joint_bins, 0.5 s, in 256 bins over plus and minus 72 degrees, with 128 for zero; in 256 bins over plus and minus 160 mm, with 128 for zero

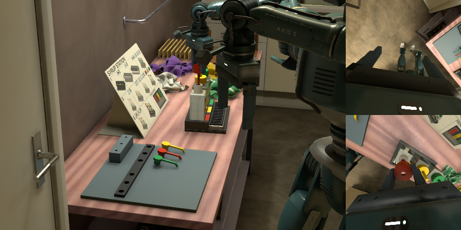R joints 76 120 -86 93 -84 82 -41, 172 -662 243, 0 0 -100, 24 -97 0, 43. L joints 126 43 -104 98 117 -98 53, 436 202 438, 0 0 -100, 0 -100 0, 110. Torso joints 462. Base. Camera 909 1178 884, -30 -87 -39, -95 33 0

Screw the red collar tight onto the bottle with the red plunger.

128 127 122 128 128 121 127 77 128 128 128 128 128 128 128 255 128 128 128 128
